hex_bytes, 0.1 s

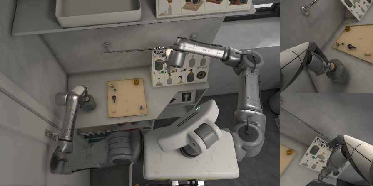R 162 1027 663, 0 100 0, 0 0 100, 104, tips 9 -10 133, 25 112 135, 7 113 135, -11 113 131. L -366 1231 532, 2 100 2, -35 3 -94, 3, tips 16 -36 134, 17 -62 135, 7 -49 68, -11 -47 60. Camera 1388, 0 91 41, 100 0 0

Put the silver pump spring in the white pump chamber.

80080080080080080000080080080080080080080080080080080080080080180C800800800FAF80083280B7FF7CA80D800800800800800800
